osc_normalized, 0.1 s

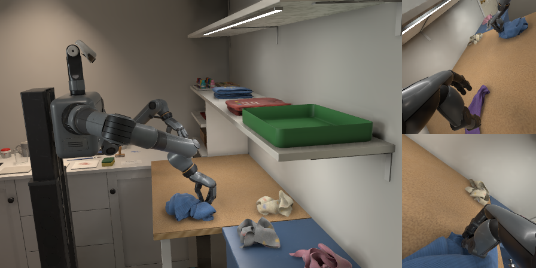R 553 -248 867, -1 0 -100, 97 -23 0, 0, tips 17 30 123, 23 46 123, 6 48 124, -13 48 121. L 475 294 987, -1 1 -100, -78 63 1, 60, tips 17 -9 123, 27 -85 125, 6 -85 124, -16 -85 121. Base. Camera 350 -1632 1463, 13 97 -22, 99 -15 -4

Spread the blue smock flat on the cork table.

[-0.003, 0.013, 0.079, 0.000, 0.000, 0.000, 1.00, 0.000, 0.000, 0.000, 0.000, 0.000, 0.000, 0.000, 0.000, 0.000, 0.000, 0.000, 0.000, 0.000, 0.000, 0.000, 0.000, 0.000, 0.000, -0.26, 0.000, 0.000, 0.000, 0.000, 0.000, 0.000, 0.000, 0.000, 0.000, 0.000, 0.000, 0.000, 0.000, 0.000, 0.000]
